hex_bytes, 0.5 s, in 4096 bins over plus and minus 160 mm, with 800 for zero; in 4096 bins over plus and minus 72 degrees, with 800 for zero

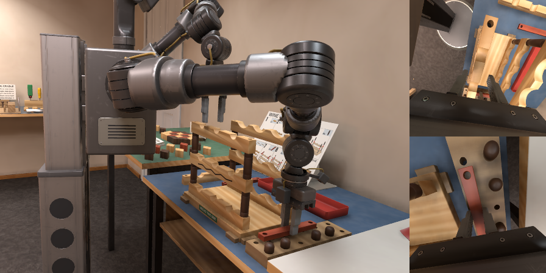R 242 388 819, 0 100 0, 49 0 -87, 23. L 32 137 1017, 0 100 0, 87 0 50, 44. Base. Camera 439, 1 19 98, 100 -5 0

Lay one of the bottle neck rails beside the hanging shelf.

800800800800800800FF680E7FCA25800800800999800800800
